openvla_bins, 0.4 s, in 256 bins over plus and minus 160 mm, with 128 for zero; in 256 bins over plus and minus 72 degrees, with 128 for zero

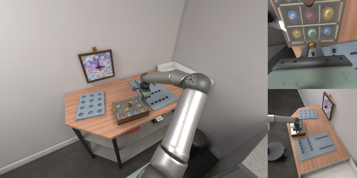R 83 98 871, 0 78 62, -38 -57 72, 24. Camera 703, 0 -78 -62

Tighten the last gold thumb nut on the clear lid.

128 128 128 128 191 178 47
